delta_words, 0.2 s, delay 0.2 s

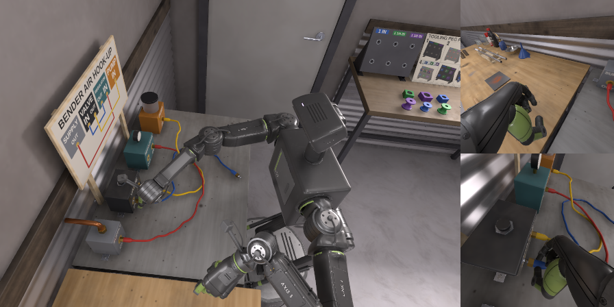R -256 990 553, -40 90 -18, 21 28 94, 2, tips 14 35 106, 18 58 109, 7 45 62, -10 43 55, -22 42 50. L 3 859 249, -35 90 26, 60 0 80, 12, tips 17 -27 107, 17 -66 108, 6 -44 74, -10 -40 66, -22 -39 60. Base. Camera 1911, 7 76 64, 100 -9 0

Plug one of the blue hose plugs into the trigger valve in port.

R left 5 away 2 tipaway 0 close 2t507525483i506473479m500500499r500500500l500500500 L left 1 down 1 open 1t500500500i500500500m500500500r500500500l501500499 B500500500
